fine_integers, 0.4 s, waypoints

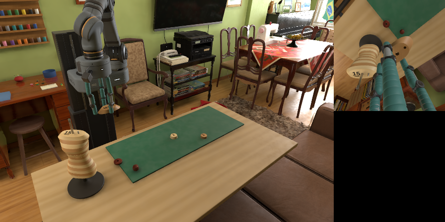R 481 -96 1127, 1 1 -100, -6 100 1, 53. Base. Camera 1221 -324 1526, -71 51 -49, 58 81 -1
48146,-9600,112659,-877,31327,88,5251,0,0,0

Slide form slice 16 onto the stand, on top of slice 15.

47057,-20328,116579,7845,30371,19,4369,-2,2,0
